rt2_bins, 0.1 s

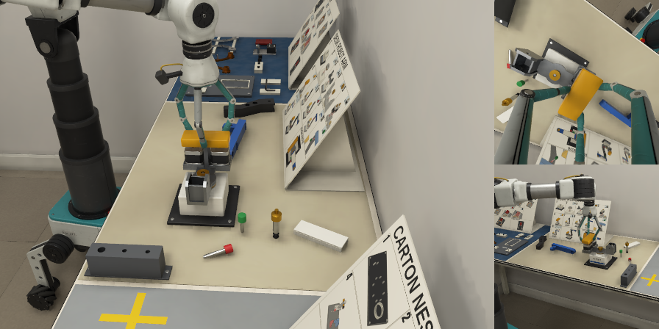R 546 -331 144, 1 3 -100, -14 99 3, 68, tips 0 -20 199, 38 33 199, -38 33 200. Base. Camera 848 -1228 686, -19 82 -55, 98 21 -1

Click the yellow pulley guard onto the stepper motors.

0 128 128 125 128 128 128 178 128 128 128 128 128 128 128 128 128 128 128 128
